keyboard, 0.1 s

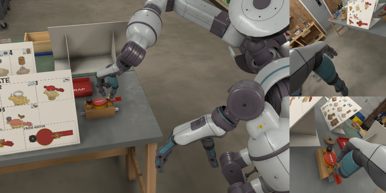R -163 831 1282, -2 100 2, -88 -3 47, 7, tips 21 39 153, 23 78 154, 9 54 92. L 120 660 676, 0 100 0, 100 0 1, 119, tips 21 14 152, 30 -130 154, 6 -130 154. Base. Camera 925, 0 55 83, 100 0 0

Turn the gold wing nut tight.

R> r3 s1 q11 z2 thumb 0 1 0
